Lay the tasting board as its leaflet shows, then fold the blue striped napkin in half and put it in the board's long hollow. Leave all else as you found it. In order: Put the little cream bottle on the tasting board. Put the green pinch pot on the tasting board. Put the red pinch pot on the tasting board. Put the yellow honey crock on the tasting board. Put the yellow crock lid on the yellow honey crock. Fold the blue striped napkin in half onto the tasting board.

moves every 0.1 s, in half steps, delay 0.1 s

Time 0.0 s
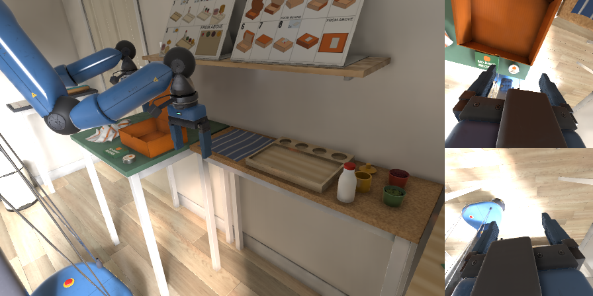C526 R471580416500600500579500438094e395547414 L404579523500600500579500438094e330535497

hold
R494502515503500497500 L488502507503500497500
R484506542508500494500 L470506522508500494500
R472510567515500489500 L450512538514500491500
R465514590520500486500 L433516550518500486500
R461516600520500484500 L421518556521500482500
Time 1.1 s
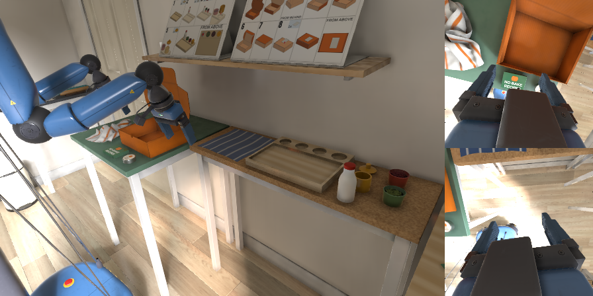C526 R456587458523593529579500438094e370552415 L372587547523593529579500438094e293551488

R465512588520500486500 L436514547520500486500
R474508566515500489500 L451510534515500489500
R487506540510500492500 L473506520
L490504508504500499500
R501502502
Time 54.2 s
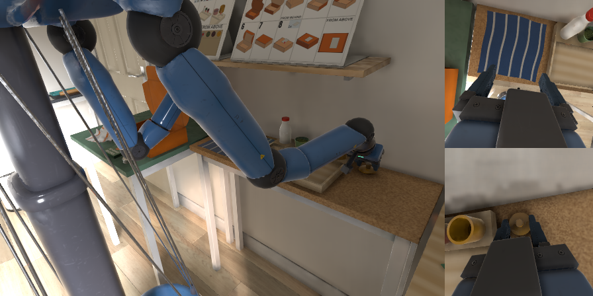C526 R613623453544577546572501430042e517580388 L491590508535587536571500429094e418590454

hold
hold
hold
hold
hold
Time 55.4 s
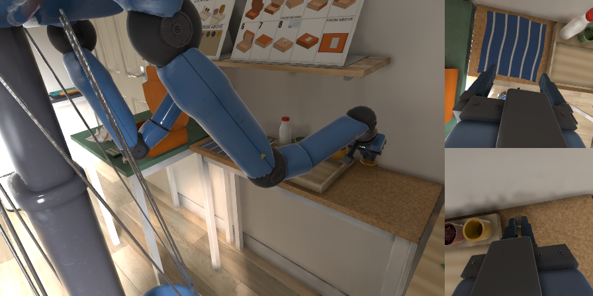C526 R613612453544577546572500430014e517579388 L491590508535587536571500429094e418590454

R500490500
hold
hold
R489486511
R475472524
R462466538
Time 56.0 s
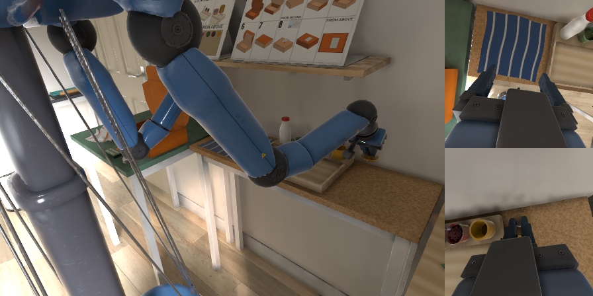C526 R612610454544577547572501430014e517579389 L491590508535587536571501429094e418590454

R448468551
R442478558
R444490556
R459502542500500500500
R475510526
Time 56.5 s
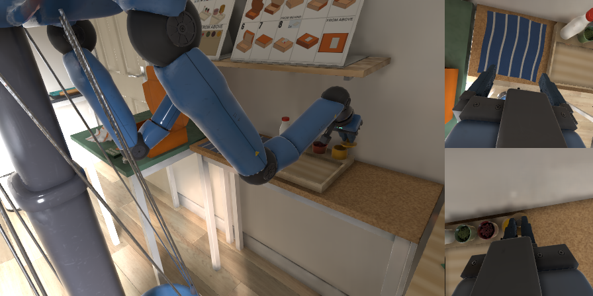C526 R597603469545577546572500430014e511581394 L491590508535587536571500429094e418590454

R489510511
R496504504
hold
hold
hold
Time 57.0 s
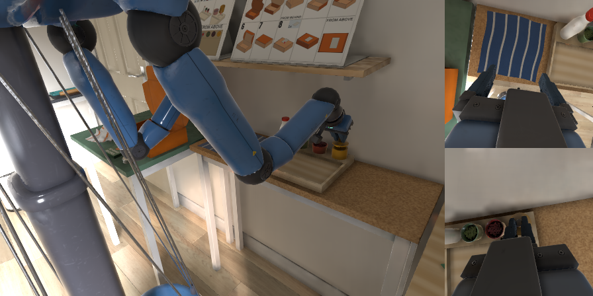C526 R595605471545577546572500430014e510581394 L491590508535587536571500429094e418590454

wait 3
R500502498
R500506498
R500510498
R500510500
R498510500
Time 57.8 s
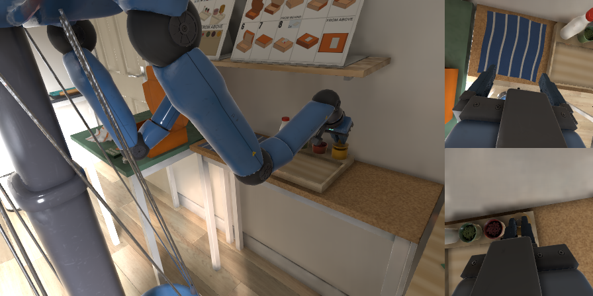C526 R595607471545577546572500430014e509581394 L491590508535587536571500429094e418590454

R498508500
R500508500
R500506500
hold
hold
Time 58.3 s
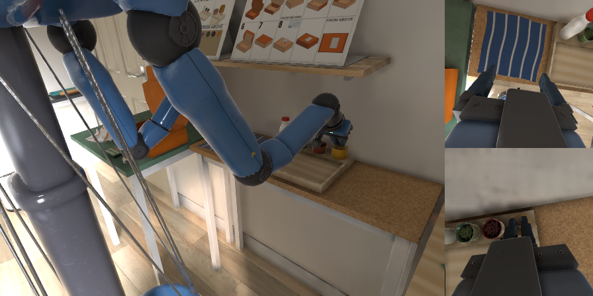C526 R595609471545577546572500430014e509581394 L491590508535587536571500429094e418590454

R500500500500500500514
hold
hold
hold
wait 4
R487480489 L495506508498492500500
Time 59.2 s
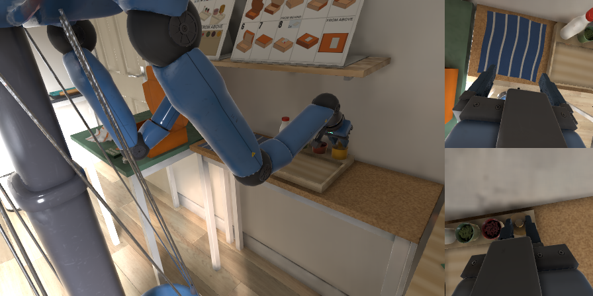C526 R595609471545577546572500430028e509581394 L491590508535587536571500429094e418590454

R472464477498498500500 L490514517494484499493
R456470479494490499500 L487522525490476499500
R441486486490482499503 L485526529488470501489
R430500493486474501500 L483528530488468501500
R426508498484468500500 L483528532488468501484
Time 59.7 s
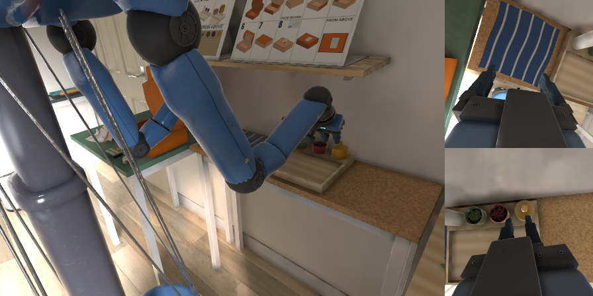C526 R582603466539580546580495440028e503585390 L487596514527590535585495448083e419589456

R426512500484468500500 L483528532488466501500
R427512502484468500500 L483528530488466499496
R429512511484468500500 L483528530488468499500
R432514517484468500500 L483528532488468501495
R437514524482468500500 L483528532488468501500
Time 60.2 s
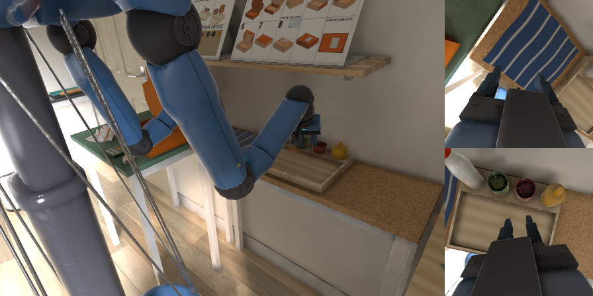C526 R562607468526586543594488468031e497587389 L483604523516594531597490479069e420588460

R440514532482470502503 L483530530488468501495
R442514538484470502500 L485528531488468501500
R445514543484468500504 L485528531488468499496
R447514547484468500500 L485526529488468499500
R447514547484470500500 L487526529488468501496
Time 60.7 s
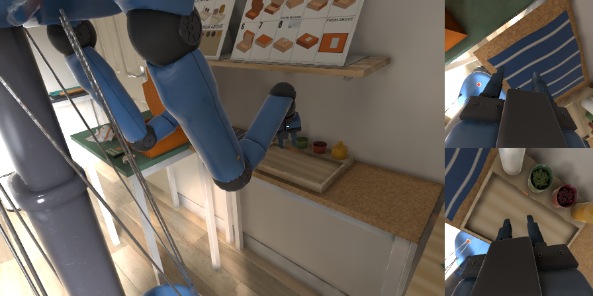C526 R546611479514593534599486500035e497584397 L478612532508597523599489511060e422586466

R447514545484470500500 L491524529488468501500
R447512545484468500500 L497520530488468499495
R449512545486468501500 L503516528488468499500
R449514545486470501503 L507512529488468501496
R447514545484470500500 L511510529488468501500
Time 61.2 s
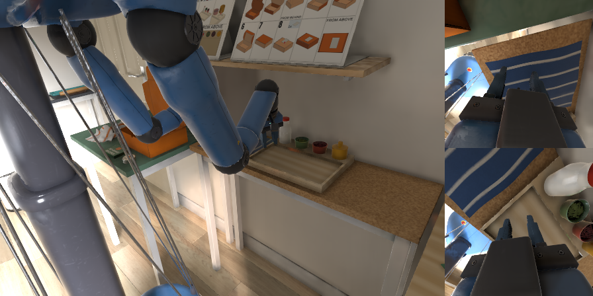C526 R532615492505597522594488531035e496579409 L478618540502599512590493542047e427582475

R449512545484468500504 L515508530488468499495
R455510542484468500500 L521504528488468499500
R464510540484470500500 L525502527490468501500
R477508544484470500500 L522500520492476499500
R493506546486470501500 L515498514494484499500
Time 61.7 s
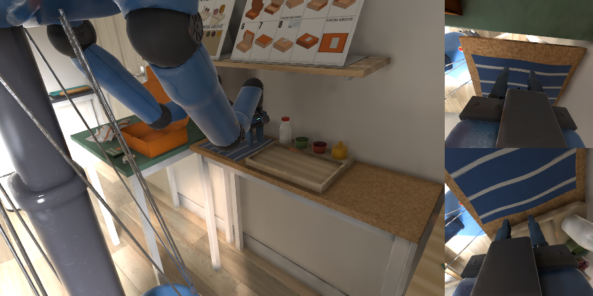C526 R521619504501600506580496560039e495568425 L484620548500600501574499567042e434574485

R504502535490476501500 L507498507496490500500
R512500523492484499500 L504498502500498500497
R511498511496492500500 L500500500500500500497
R504498504 L500500500500500500497
L500498500500500500497
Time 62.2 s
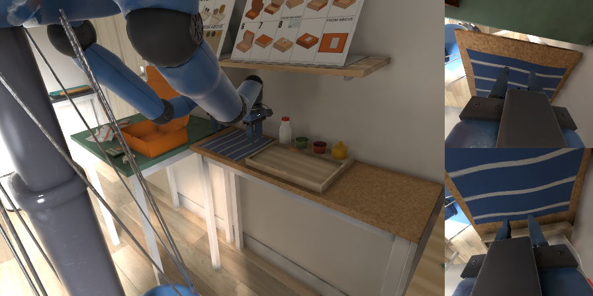C526 R523619510500600500571500570039e498557434 L485620549500600499571501570042e436572487

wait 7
L500500498
hold
hold
hold
R502518498 L502518498
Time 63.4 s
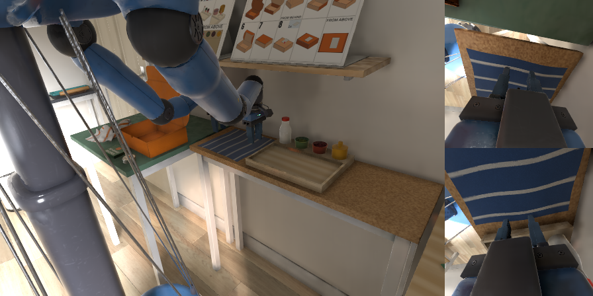C526 R522619510500600500571500570039e498557434 L485620549500600499571501570039e436572487

R504536496 L506536499500502500500
R504540498 L504540500
R502534500 L502534500
R500526500 L500526500
R500516500500502500494 L500516500502500498494
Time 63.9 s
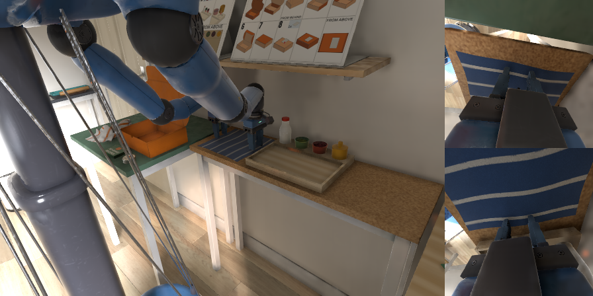C526 R523628510500600500571500570039e499555435 L486629549499600499572501570039e436572487

R500506500 L500506500
R500504500500500500490 L500506498500500500490
R500502500500500500490 L500506498498500500490
R500502500500500500490 L500504498498500500490
R500502500500500500490 L500506500500500500490
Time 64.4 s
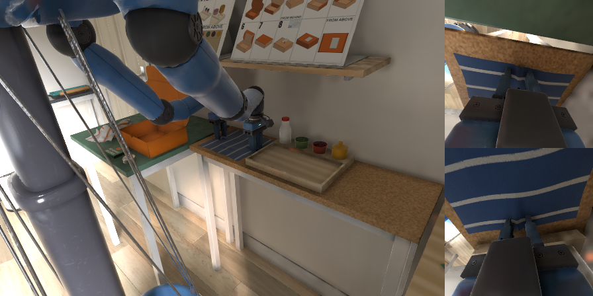C526 R523629510500600500572500569029e499555436 L486629549500600500572500570029e436572487

R500504500500500500490 L500506500500500500490
R500502500500500500490 L500506500500500500490
R500502500500500500490 L500504500
R500502500500500500491 L500506500
R500504500500500500491 L500506500500500500490
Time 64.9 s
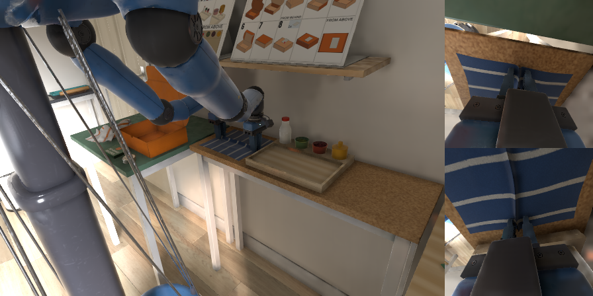C526 R523629510500600500572500569015e499555435 L486629549500600500572500570020e436572487

R500502502500500500495 L500506500500500500490
R502502502500500500495 L500504500500500500490
R502500502500500500495
R500496500 L500500500500500498495
R500480500507500495500 L500482500505500492495
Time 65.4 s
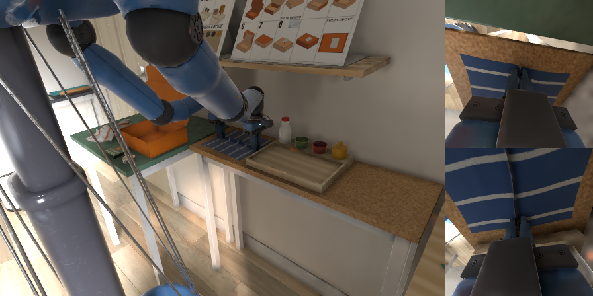C526 R523629510500600500572500569006e499556435 L486629549500600500572500570004e435573486

R500462500513500487500 L500462498511500487500
R500456496518500482500 L499454494518500482500
R503456492520498478500 L499458492520500480500
R503460492521498476500 L501460492522498478500
R503462492523500476500 L503462492523498476500
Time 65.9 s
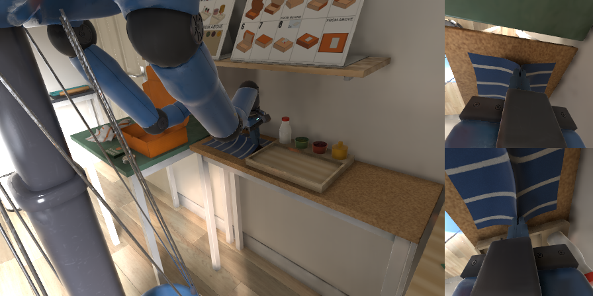C526 R524619509515598515570479568002e492570423 L486620548515598515570479568002e427581477

R505462494523500476500 L505462492523500476500
R505458494523500474500 L503458492525500476500
R505448490525498474500 L501450490525498476500
R503440488525498476500 L501440488523498476500
R503434490523500476500 L503432488523500476500
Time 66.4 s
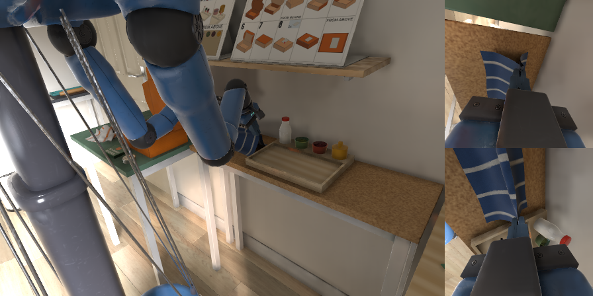C526 R525607507536586536561449561002e486580410 L487607545536586536561449561002e418587465

R503432492523500476500 L503432490523500476500
R503444492518500482500 L503444494520500482500
R502460496513500487500 L500460496513500487500
R502478498507500493500 L500480498507500493500
hold
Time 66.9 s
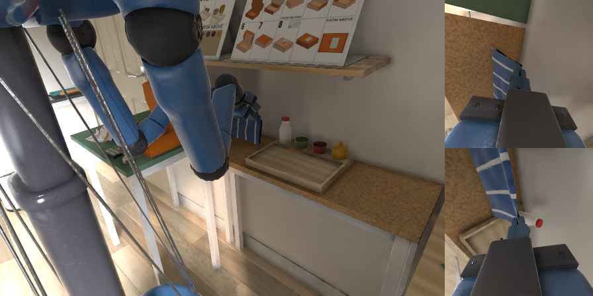C526 R525592505549571550551430550002e483583404 L487592543550571549550430551002e414589460

L502500500
hold
hold
hold
hold
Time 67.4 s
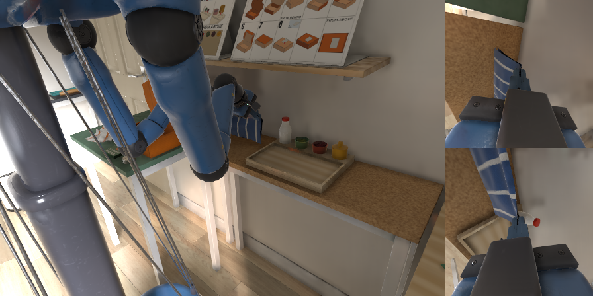C526 R525592505550571550550430550002e483583404 L487592543550571550550430550002e414589460

hold
R518500484 L518500484
R538500464 L536500464
R556498446 L554498445
R567498435 L567498433
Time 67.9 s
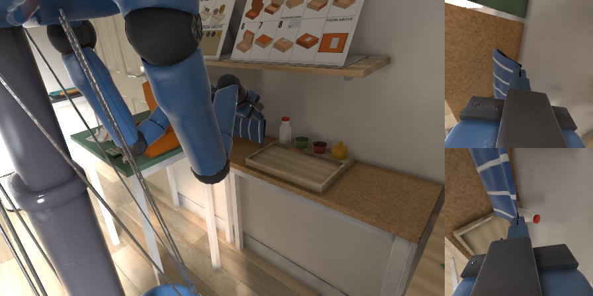C526 R529592502550571550550430550002e484584402 L491592539550571550550430550002e415590459

R572500429 L572498427
R572500429500500498500 L572500429
R572500431 L572500431
R572500431500500500500 L572500429
R572498431 L570500429500498500500
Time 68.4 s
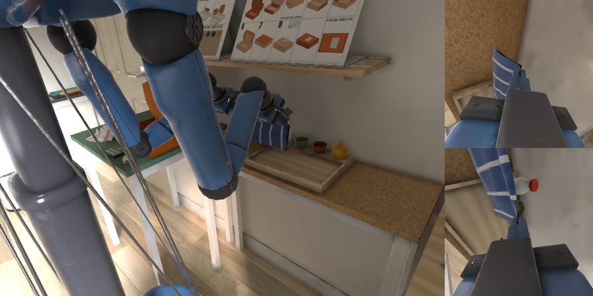C526 R551592481550571550550429550002e489588388 L513592518550571550550430550002e423588454

R574500431 L572500431
R573500437 L571500439
R572502449 L570500449
R568502465 L568502463
R567504477 L567506477
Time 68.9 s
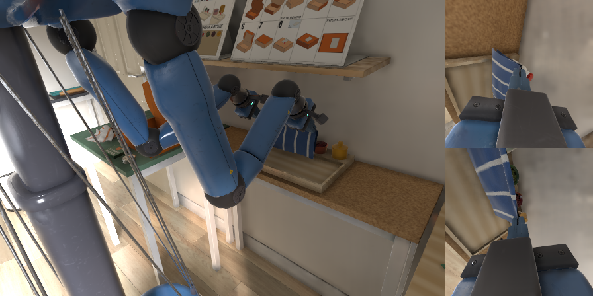C526 R571592464549571551550429550002e494589384 L532592501549571551550429551002e436584452

R560514486 L560514488
R547522491 L547520491
R521528490 L519528490
R493532485 L493532485
R474526475 L476526477
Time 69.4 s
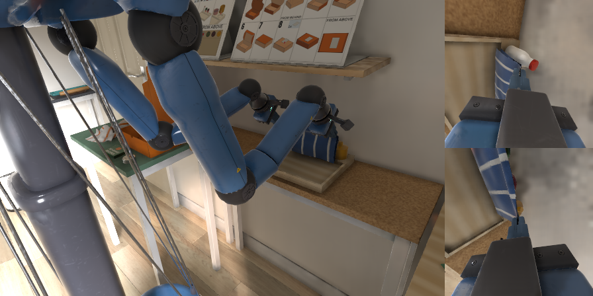C526 R583598460549571550550430550002e496588383 L544598498549571551550430551002e440582451

R467518468 L467520468
R465524466498500502500 L464524464498500502500
R466530464496498504500 L466530464496500504500
R466534464493500505500 L467534466493500505500
R467536466493500507500 L467536466493500505500
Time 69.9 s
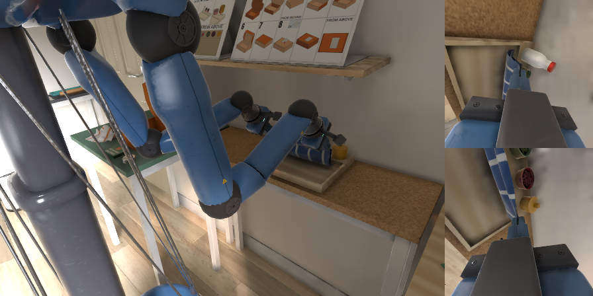C526 R574605451548573549551432552002e487591375 L535606489548573549551432552002e431587447

R469538471493500507500 L469538469493500505500
R471540471493500505500 L471540473493500507500
R476540475495500506500 L474542475495500506500
R480542478495500506500 L480542478496500504500
R484538482 L486538484
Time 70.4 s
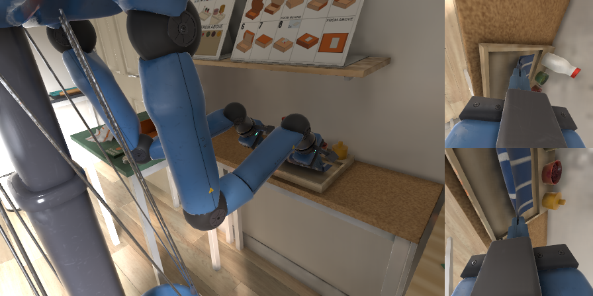C526 R566616443543578545555438556002e480592369 L527617481544578545554437556002e424589445

R489532489 L489530489498500502500
R494518495 L493518493
R498504498
hold
hold
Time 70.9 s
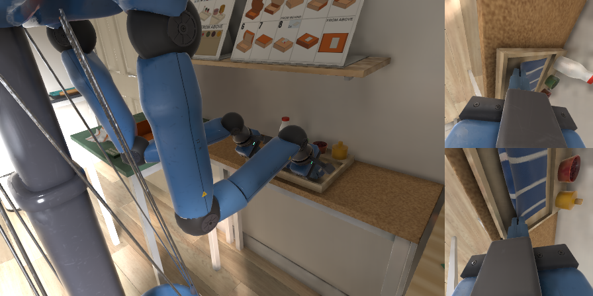C526 R564622441543579544555439556002e477592367 L525623479543579544555439557002e421590445

R500498500500500500512 L500498500500500500512
L500496500
R500496500 L500496500
R498494500500500500514 L500494498500500500507
R493482493 L493482493
R487468487500500500516 L487466487500500500516
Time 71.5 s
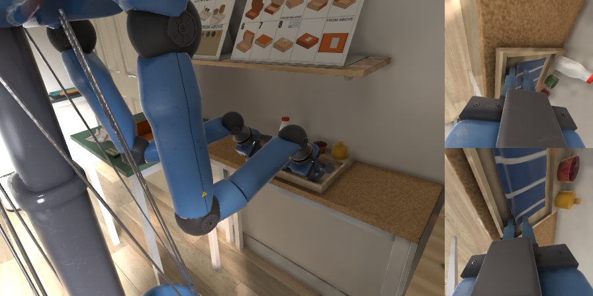C526 R564621441543579544555439556016e477592367 L525621478543579544555439557016e421590445

R489448489498500502500 L487448489498500504500
R493430493493500505520 L493432493495500506520
R498418498491500507500 L500420500493500507500
R502418502491500509514 L502416502491500509514
R504430502493500507500 L502430502493500507500
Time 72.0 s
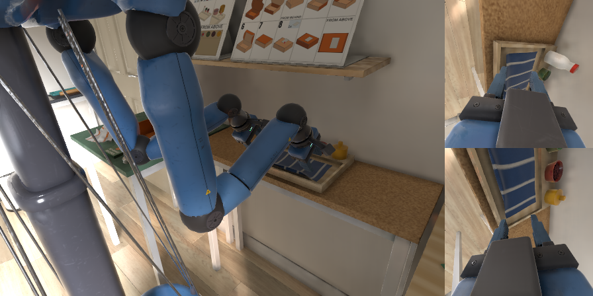C526 R561603439540582540557443559058e484592372 L523604476540582540558443559057e429588446

R502448502495500506500 L502450502495500506500
R500472500 L500472500
R498492500
hold
hold
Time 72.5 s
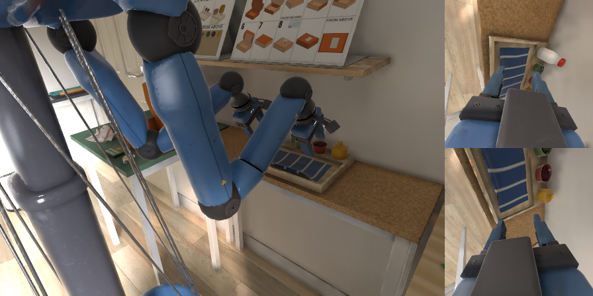C526 R562594439537585538559447560061e489591376 L523595476537585538560447561060e433586446

hold
hold
hold
L502500502
hold
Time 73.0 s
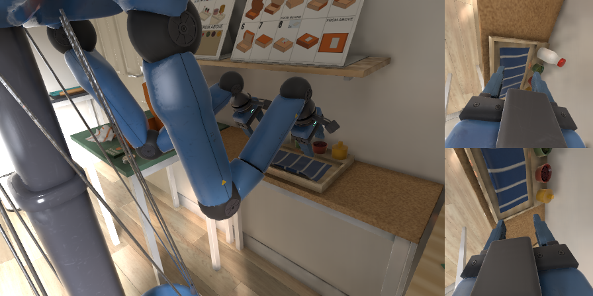C526 R562594439537585538559447560061e489591376 L523595477537585538560447561060e433586446

hold
hold
hold
hold
hold
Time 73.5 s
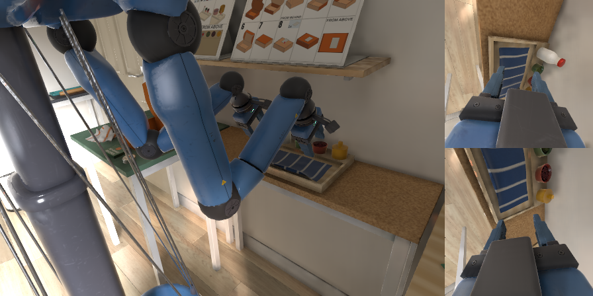C526 R562594439537585538559447560061e489591376 L523595477537585538559447561060e433586446

hold
hold
hold
hold
hold
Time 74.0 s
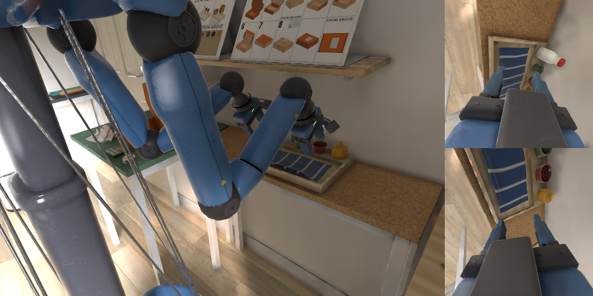C526 R562594439537585538559447560061e489591376 L523595477537585538559447561060e433586446

done
